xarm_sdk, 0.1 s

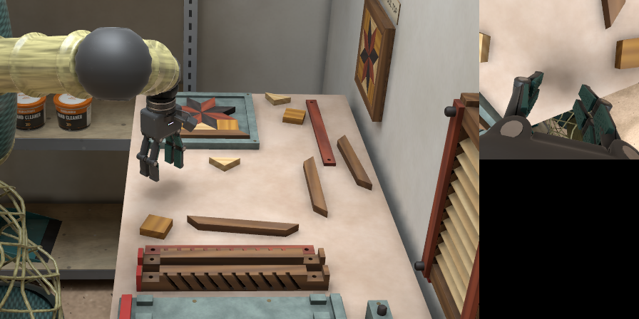R 516 -157 67, 1 1 -100, -75 -66 -1, 66. Base. Camera 407 -1704 1005, 16 85 -51, 99 -16 4
arm.set_servo_cartesian([516.2, -157.3, 66.7, -179.6, 0.0, -48.8])
arm.set_gripper_position(498)
base.move(0.0, 0.0, 0.0)

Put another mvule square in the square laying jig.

arm.set_servo_cartesian([509.3, -209.0, 66.8, -180.0, -0.2, -42.1])
